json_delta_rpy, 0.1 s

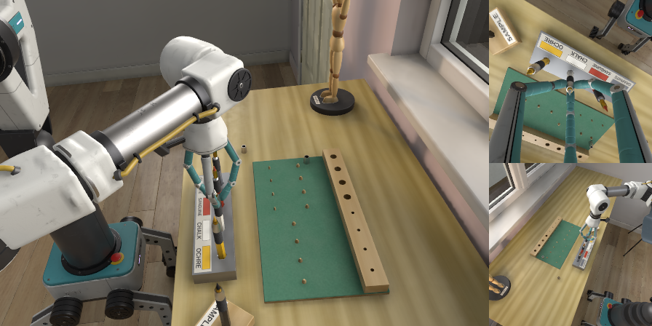R 464 -303 865, 0 0 -100, 9 100 0, 11, tips 0 -13 198, 9 7 198, -9 6 198. Base. Camera 499 -843 1411, 4 76 -65, 99 -12 -8

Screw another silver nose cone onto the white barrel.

{"arm": {"rotation": {"roll": 0.0, "pitch": 0.0, "yaw": -6.0}, "grip": 0.00}}
